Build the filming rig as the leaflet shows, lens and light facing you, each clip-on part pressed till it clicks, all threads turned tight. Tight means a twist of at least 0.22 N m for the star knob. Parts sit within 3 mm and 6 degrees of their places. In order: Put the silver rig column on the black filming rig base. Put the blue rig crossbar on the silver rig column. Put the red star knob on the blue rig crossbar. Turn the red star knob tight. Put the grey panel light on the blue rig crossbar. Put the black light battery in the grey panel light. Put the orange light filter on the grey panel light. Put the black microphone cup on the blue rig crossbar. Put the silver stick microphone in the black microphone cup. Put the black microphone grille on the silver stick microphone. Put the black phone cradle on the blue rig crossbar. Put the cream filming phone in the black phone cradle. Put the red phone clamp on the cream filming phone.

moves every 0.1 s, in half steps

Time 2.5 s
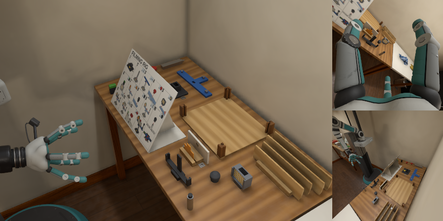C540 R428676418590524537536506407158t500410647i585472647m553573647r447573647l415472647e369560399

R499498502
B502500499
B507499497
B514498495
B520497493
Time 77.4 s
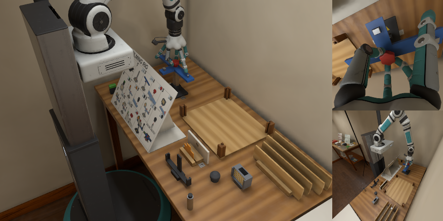C540 R505709595499600500577501564032t500477646i600468640m514520646r486520646l401468640e476554563

R500500498500602500500
R500500498502604500500
R500498498502604500500
R500498498500602500500
R500500498500602500500m492492495r507487493
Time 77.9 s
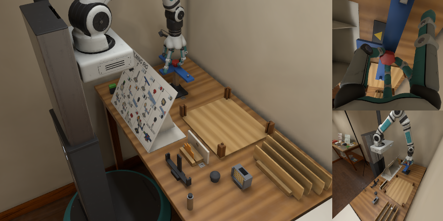C540 R505709595500600500596500472032t500477646i600468640m514520646r486520646l401468640e476554563

R500498496500602500500
R500498496500602500500
R500500496500602500500
R498498496500602500500
R498498496500602500500
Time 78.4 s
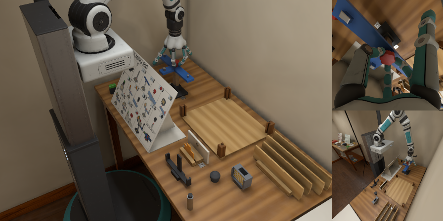C540 R505709595500600500531500405032t500477646i600468640m514520646r486519646l401468640e476554563

R500498496500602500500
R498498496500602500500
R498498496500586500500
R498498496500548500500
hold
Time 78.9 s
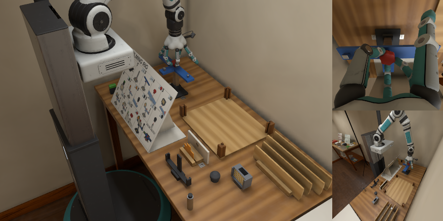C540 R505709595500600500455500411032t500477646i600468640m514520646r486519646l401468640e476554563

hold
Rt500513494m494493496r506489494
R498498496500492500500t500505498m497497499r503495498
R498498496500456500500t500499500m500501500r500501500
R498498498500418498500r500501500
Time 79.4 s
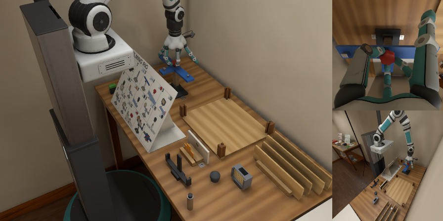C540 R505709594500600500467500406033t500475647i600468640m514520646r485520647l401468640e476553563

R500498498500400498500m501501500r500501500
R500498498500398500500t500500499r500501500
R500498498500398500500t500499500m502501500r499502500
R500498498500398500500t500497500m502503500r498504500
R500498498500398500500t500497500m502502500r498503500
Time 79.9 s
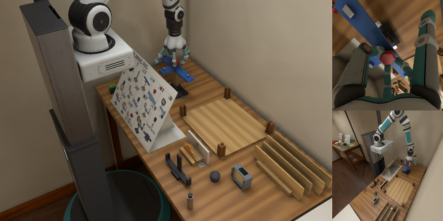C540 R505709595500600500558500419039t500473647i600468640m516522646r484522647l401468640e476553563

R500498498500398500500t500497500i503499498m501501500l497499498
R498498496500398500500i506498495l493498494
R498498496500398500500i505498496
R500498498500398500500i510496492m501501500l496499497
R500498498500398500500i510496491l490497491
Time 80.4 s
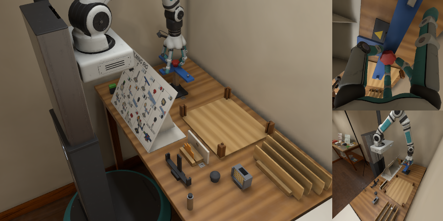C540 R505709595500600500600500502043t500470647i604466637m517524646r483524647l397467638e476553563

R500500498500398500500i508497493
R500498498500398500500i506498494l493498494
R500498498500398500500i504499496l495498495
R498498496500398500500i504499496l497499497
R498498496500398500500l496499496
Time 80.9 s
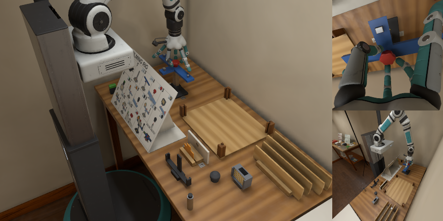C540 R505709595500600500555500584044t500470647i609464633m518524646r483524647l391465632e476554563

R500498498500398500500i504499496l496499496
R500498498500398500500l496499496
R500498498500398500500l496498496
R500498496500398500500
R498498496500398500500
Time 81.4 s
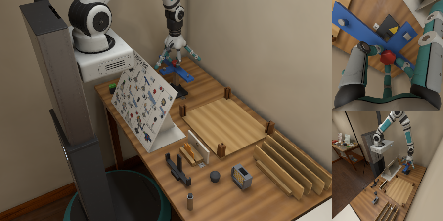C540 R505709595500600500461500592044t500470647i609465632m518524646r483524647l389464631e476554563

R498498496500398500500
R500498498500398500500l499500499
R500498498502398500500l499500499
R498498498502398500500
R498498496500398498500
